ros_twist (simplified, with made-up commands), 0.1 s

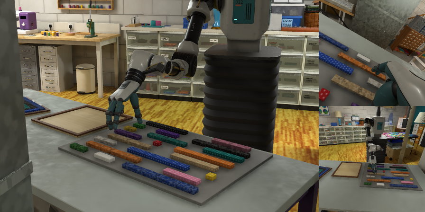R 653 -293 911, 16 12 -98, 90 -42 9, 96, tips 15 -12 123, 23 106 124, 6 106 125, -10 40 66, -21 39 60. Base. Camera 1801 169 1316, -92 -28 -27, -29 96 0

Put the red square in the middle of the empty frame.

twist: {linear: {x: 0.016, y: 0.148, z: 0.033}, angular: {x: -0.16, y: 0.19, z: 0.03}}
gripper: {position: 0.096}
thumb: {thumb_x: 0.000, thumb_y: 0.000, thumb_z: 0.000}
index: {index_x: 0.000, index_y: 0.000, index_z: 0.000}
middle: {middle_x: 0.000, middle_y: 0.000, middle_z: 0.000}
ring: {ring_x: 0.000, ring_y: 0.000, ring_z: 0.000}
little: {little_x: 0.000, little_y: 0.000, little_z: 0.000}
cmd_vel: {linear: {x: 0.000, y: 0.000}, angular: {z: 0.00}}
